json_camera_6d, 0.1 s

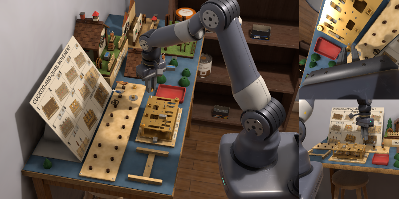R 5 -45 1646, 0 76 65, -80 40 -46, 16. Camera 1160, 0 -76 -65
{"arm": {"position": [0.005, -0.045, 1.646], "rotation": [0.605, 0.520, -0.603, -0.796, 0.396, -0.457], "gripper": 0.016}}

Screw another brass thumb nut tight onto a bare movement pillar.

{"arm": {"position": [0.005, -0.037, 1.652], "rotation": [0.605, 0.520, -0.603, -0.796, 0.396, -0.457], "gripper": 0.000}}
